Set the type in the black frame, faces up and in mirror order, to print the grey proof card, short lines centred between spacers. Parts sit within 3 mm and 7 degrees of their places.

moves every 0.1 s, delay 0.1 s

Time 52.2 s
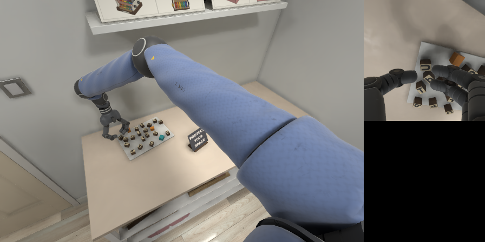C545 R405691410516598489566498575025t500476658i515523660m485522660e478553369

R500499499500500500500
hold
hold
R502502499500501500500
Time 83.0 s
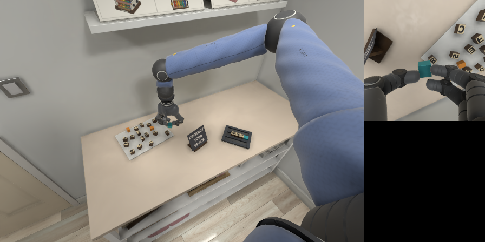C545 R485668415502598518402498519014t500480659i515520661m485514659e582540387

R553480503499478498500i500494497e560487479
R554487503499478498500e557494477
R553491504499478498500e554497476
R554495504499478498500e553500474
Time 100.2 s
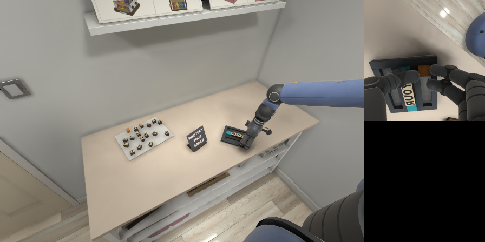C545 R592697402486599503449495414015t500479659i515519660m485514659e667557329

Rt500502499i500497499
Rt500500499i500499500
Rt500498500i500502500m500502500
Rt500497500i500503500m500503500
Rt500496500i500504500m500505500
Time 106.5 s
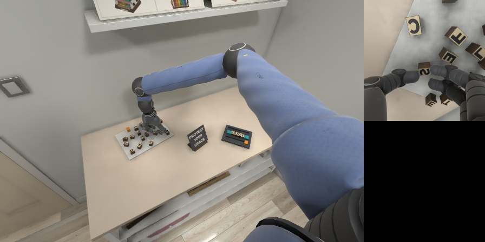C545 R458694421506598518409497542017t500479659i515519661m485518660e551565390

Rt500502497i500496497m500498498
R499498499t500503498i500497498
R499496499t500504498i500496498m500498499
R499492498
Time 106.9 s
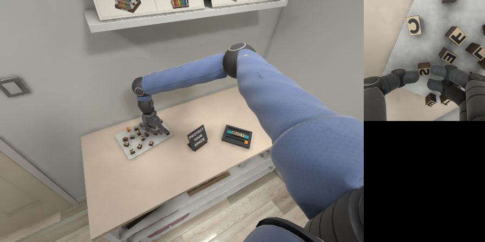C545 R458694421506598518409497542016t500479658i515519660m485516659e550565390

R500488498
R500484499m500499500
R499481499
R502473499500499500500e503482501
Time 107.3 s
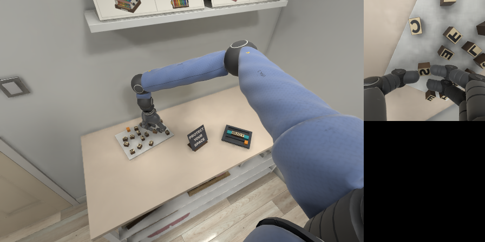C545 R458689421505598518409497542015t500479658i515519660m485515659e551563390

R508462498500498500500
R518458496500494499500
R530464494499490499500e531461498
R541470494499487499500e541463496
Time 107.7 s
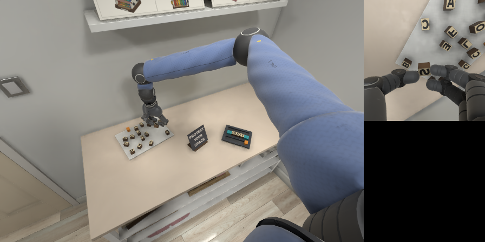C545 R463674420505598519407497536015t500479658i515519660m485515659e558553391

R549471493499485499500e556471492
R554474492499483499500e562483489
R556476492499482499500e565485485
R556479492498482499500e564487482
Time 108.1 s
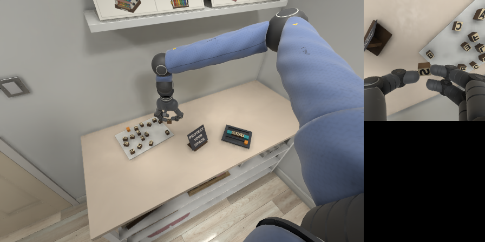C545 R484663417501598519401498514015t500479658i515519660m485514659e579540387

R555486491498482499500e561493480
R555491491499482499500e561497477
R555496491499482499500e558500475
R556498492499482499500
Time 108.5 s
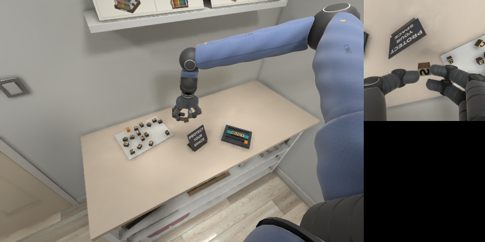C545 R507658414497598517401499487015t500479658i515519660m485514659e606535379

R555499492499482499500e557512470
R556501492500482499500
R555503492500482498500
R555508491500482498500
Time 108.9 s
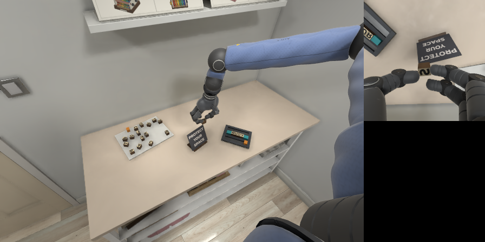C545 R531659411493599516408499461015t500479658i515519660m485514659e630539365

R555514491499482499500
R556519492499483499500e542514463
R555521492500483499500e538513463
R555523491500482498500e536513463
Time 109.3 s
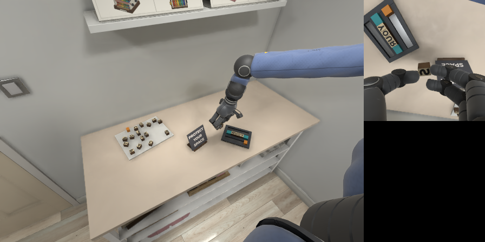C545 R554665408491599512421500439015t500479658i515519660m485514659e649544350

R555524491500482499500e534515462
R551524492501483499500e529513465
R545524493501485499500
R535522494500488499500
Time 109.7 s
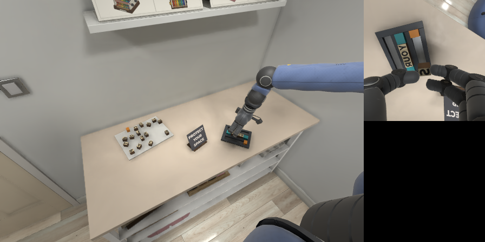C545 R576676405488599510439501421015t500479658i515519660m485514659e663550335

R524520497500492499500
R514518497501495499500
R508515498
R503509498500499500500
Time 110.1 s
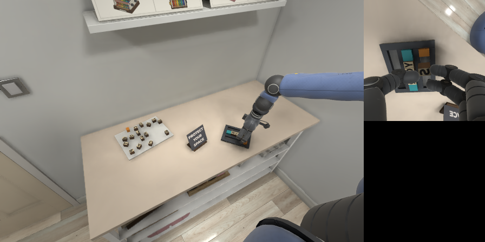C545 R586685404488599509448502414015t500479658i515519660m485514659e667553329

R501503498
hold
hold
hold
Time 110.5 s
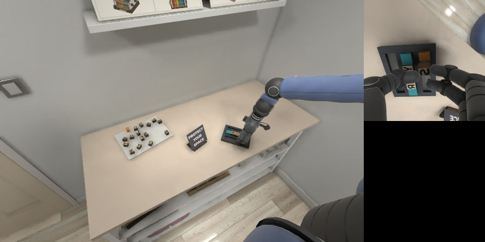C545 R587687404488599509449501414015t500479658i515519660m485514659e667554329

hold
hold
R498498500
hold
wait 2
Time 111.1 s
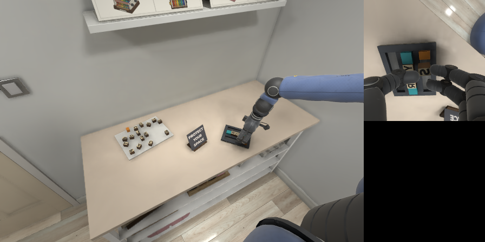C545 R586687404488599509449501414015t500479658i515519660m485514659e667554329

R500502498501501501500
R500506498501502501500t500503499i500494498
R501508497500502501500
R500507498e499507500
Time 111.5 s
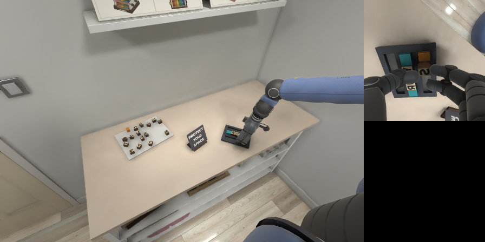C545 R586689404487599510447501415015t500479658i515519661m485514659e667554329

R500505498
R500502499
R500500498
R499500498
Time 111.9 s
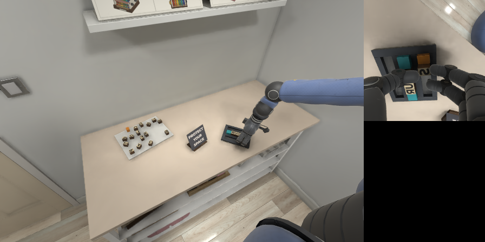C545 R587691404487599509447501415015t500479659i515519661m485514659e667556329

R499500498499500500500
R499500499498500501500
R500501500497500501500
R500502500497500501500
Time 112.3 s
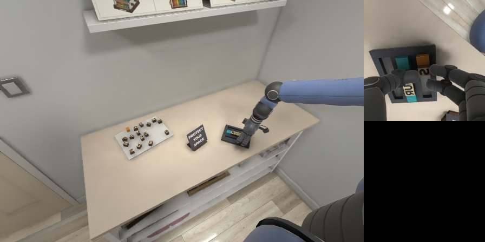C545 R587692403486599507447499415015t500479659i515519661m485514659e667556329

R500502500497500501500
R500501499
hold
R499499499
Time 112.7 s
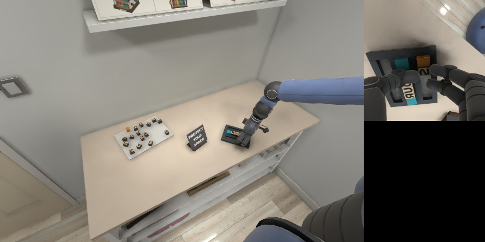C545 R587694404485599504447495415015t500479659i515519661m485514659e666556331

hold
hold
Rt500503499i500496498
Rt500501500i500499499
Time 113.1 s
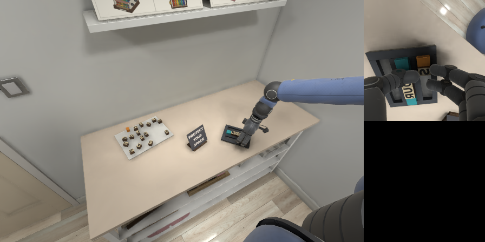C545 R587694404485599504447495415015t500479659i515519661m485514659e666556331

Rt500499500i500501500m500501500
Rt500497500i500502500m500502500
Rt500496500i500504500m500504500
Rt500496500i500504500m500504500
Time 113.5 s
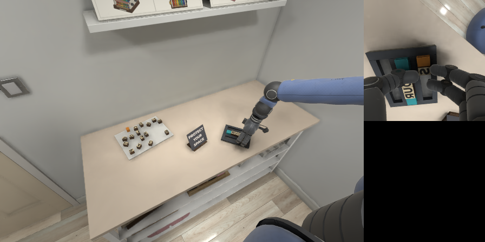C545 R587694404485599504447495415018t500478659i515520661m485516659e666556331

hold
Rt500497500
R500498499
R500496499
R499493499
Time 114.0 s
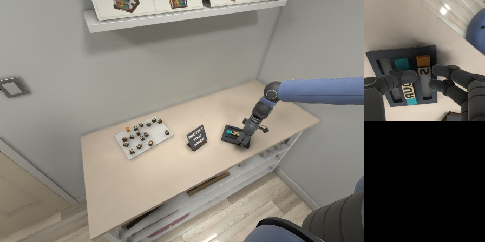C545 R587694404485599504447495415025t500474658i515523661m485519659e666556331

R499489498t500501501m500502501
R498485498t500502500
R494478499500501500500i500499499m500503501
R487473500500503500500t500502500
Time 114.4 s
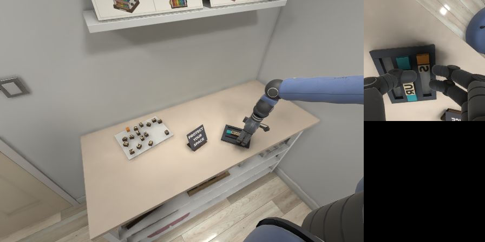C545 R587690403485599504447495415025t500474659i515523661m485520659e667555330

R476474500500505500500
R464478500500506500500
R453478501500508500500e483492524
R446477500500510500500e478492529
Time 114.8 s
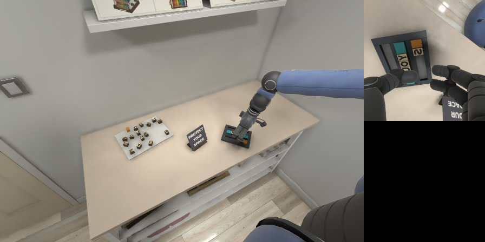C545 R577680404485599505442495419024t500476659i515523660m485522660e665554333

R444475500500510500500e475490531
R444476500500510500500e472492532
R444476500501510501500e469489532
R444476500501510500500e466491533
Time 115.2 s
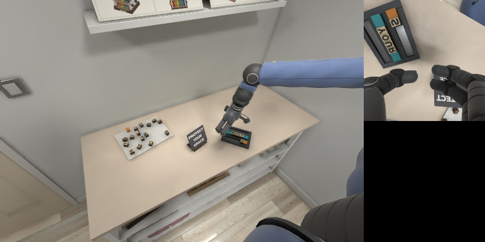C545 R555671405486599508430496428024t500476659i515523660m485522660e654550346

R443474500500510500500e464490533
R443476500500510501500e461491532
R444480500500510501500e459490531
R444485501501510500500e457491531
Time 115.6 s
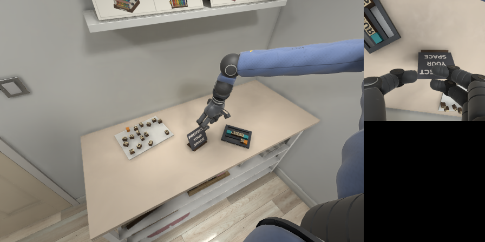C545 R532661405487599510420496440024t500476659i515523660m485522660e639544360

R445493500501510500500e454497530
R444497500501510500500e452501529
R444498500500510501500e449500527
R444499500500510501500e447501525
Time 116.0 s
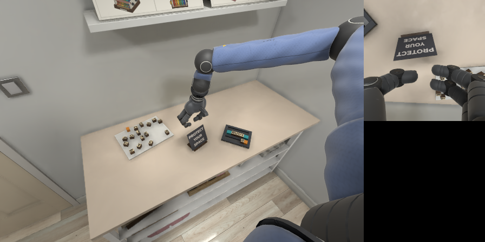C545 R508658406489599513412497452024t500476659i515523660m485522660e618542373

R444503500501510500500e446503523
R444507500501510500500e444506521
R444513500501511500500e442512519
R444520500501511500500e443515516
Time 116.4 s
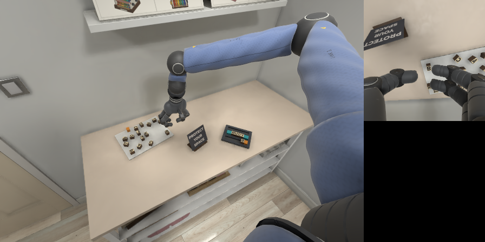C545 R485660407491599515406497466024t500476659i515523660m485522660e594542384

R444526500501510501500
R445527500501510501500
R445525500501510500500
R444525500501510500500e439520505
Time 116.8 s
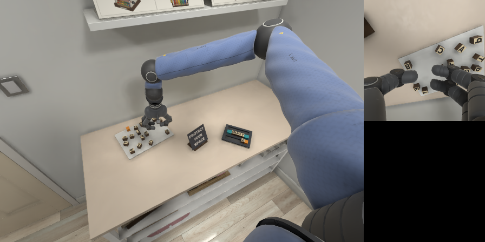C545 R462669407494598516402497482024t500476659i515523660m485522660e569548390

R444521500502510500500
R444517500502510500500
R445515500501510501500
R446512501501510501500e442517492
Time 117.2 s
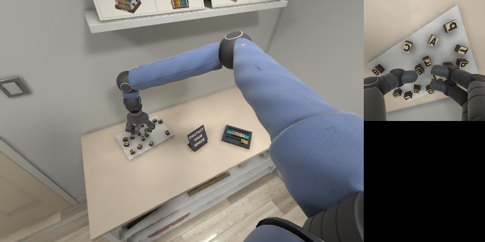C545 R438680408497598518400498497024t500476659i515523660m485522660e542557390

R452510501501509500500e446514490
R459510500501507500500e454513490
R470510500501505501500e469512492
R480509500502503501500
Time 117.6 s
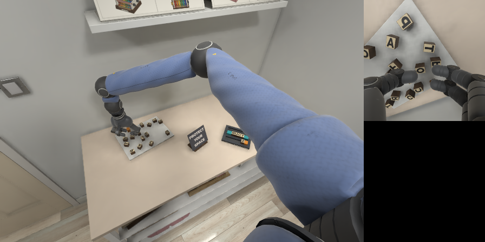C545 R418685408500598518401498510024t500476659i515523660m485522660e520563386

R489505500501502500500
R495505498501501500500
R498502499
hold
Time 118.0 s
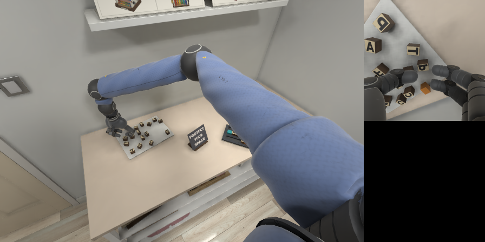C545 R412688409500598519401498514024t500476659i515523660m485522660e513565385

hold
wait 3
R500499499
R501499499
hold
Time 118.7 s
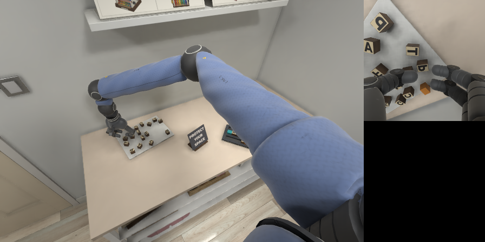C545 R412688409500598519401497513024t500476659i515523660m485522660e513565385

hold
hold
R501502498500497500500
R502506497500494500500
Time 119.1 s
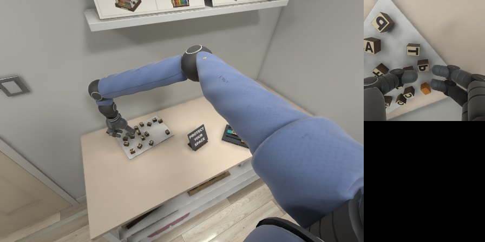C545 R413689409500598519401497513024t500476659i515523660m485522660e513565385

R502508498500494500500
R501507498500496500500
R500504498
R500502499
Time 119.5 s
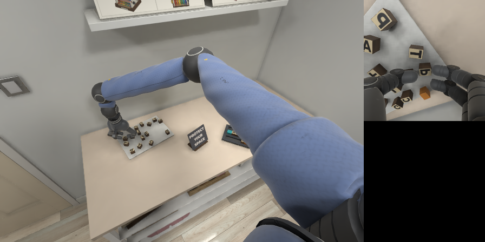C545 R413692408499598519400497506024t500476659i515523660m485522660e515567385

R499501499
hold
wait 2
Rt500505500i500495500m500496500
hold
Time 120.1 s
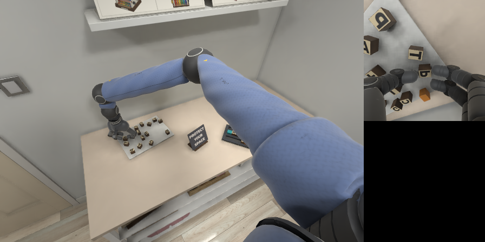C545 R413693408499598519400497506024t500476659i515523660m485522660e515567385

Ri500495500m500496500
Rt500499500i500499500m500499501
Rt500501499i500498499m500500499
R500499499t500503497i500497498m500499499
R500498499t500503498
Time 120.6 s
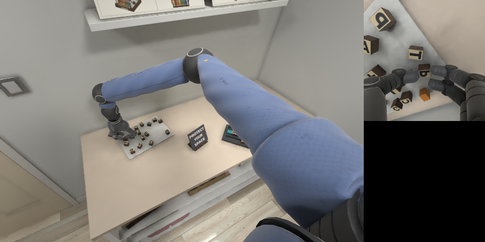C545 R413693408499598519400497506017t500479659i515519660m485518660e515567385

R500496499t500503498i500496498m500498499
R499492499m500498500
R499488498
R499485498
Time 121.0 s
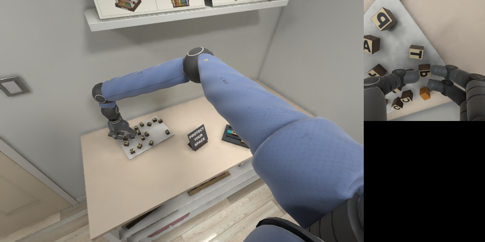C545 R413692408499598519400497506016t500480658i515520660m485517659e515567385

R500482498
R503480499
R508479499500498500500e508487503
R517481499500497500500e517486505
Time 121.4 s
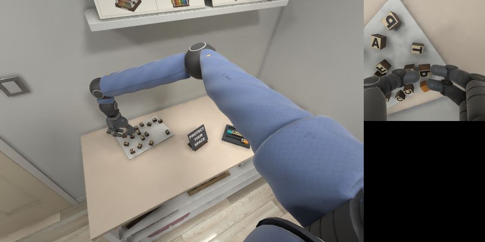C545 R414685408498598519400497506016t500480658i515520660m485516659e517563386

R528485499499495499500
R539490497499493499500
R547490498500491500500
R552490498500491500500e555489507
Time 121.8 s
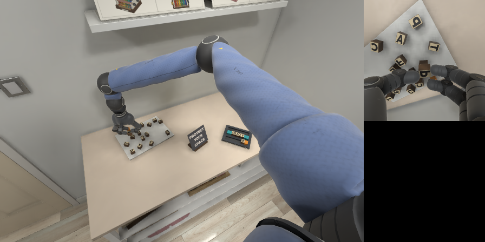C545 R425680408498598519400498498016t500480658i515520660m485516659e529558389

R554489498499491499500
R553488498499490499500
R553487498499490499500
R553485499499491499500e555488497
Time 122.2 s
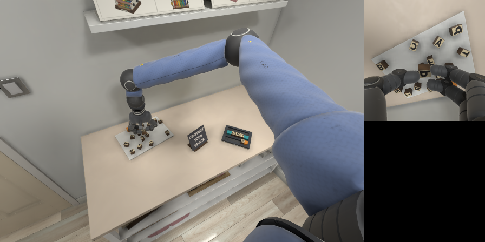C545 R447676407495598518401498484016t500480658i515520660m485516659e553553391

R554483498499491498500e555484494
R553480498499490498500e556485492
R553477498499490499500e556488489
R553475499499491499500e556486486
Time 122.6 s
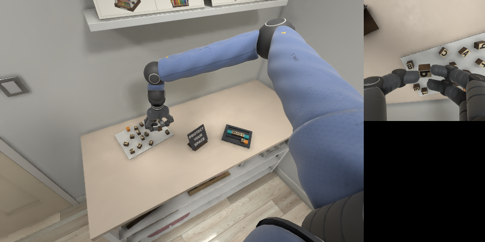C545 R470669407493598517405499470016t500480658i515520660m485516659e577547388

R554479497499491499500e556490483
R553480498500490499500e557490480
R553486498500490499500e555492478
R553493498499491499500
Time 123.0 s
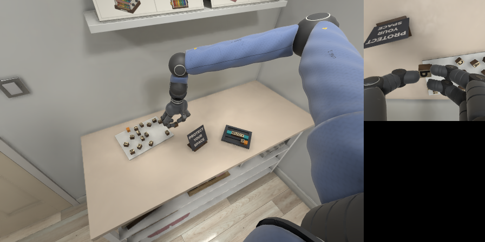C545 R493660407491598516410499457016t500480658i515520660m485516659e601541381

R552495498499491499500i500494498
R553498498500491498500
R553499498500491498500e547503472
R553500498500491499500e547503469
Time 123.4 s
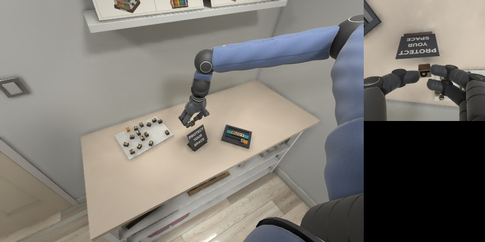C545 R515658406490599514417500445016t500480658i515519660m485516659e623541370

R553503498500490499500e546505467
R553509498500490499500
R553514498499491499500
R553518498500491499500
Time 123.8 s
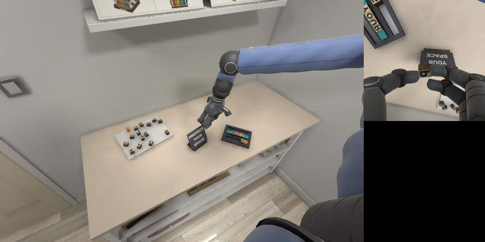C545 R538660406489599513426500433016t500479658i515519661m485516659e642542357

R553521498500491499500e534512467
R554523498500491499500e530511468
R554524498501490499500e529512467
R549525497501491499500e524513471
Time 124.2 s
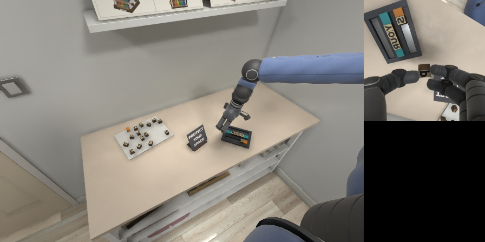C545 R560669406488599510435500424016t500479658i515519661m485516659e657548343

R543524498501492499500e519511476
R533523498500494499500e514509483
R524522498500496499500e507508491
R514518499e503506496
